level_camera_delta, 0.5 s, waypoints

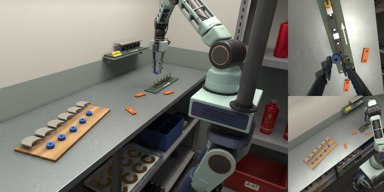R 104 421 1456, 0 100 -1, 86 0 -51, 26. Base. Camera 531, 2 38 92, 100 -6 0

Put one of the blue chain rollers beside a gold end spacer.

R599508633501501500491 B500500500
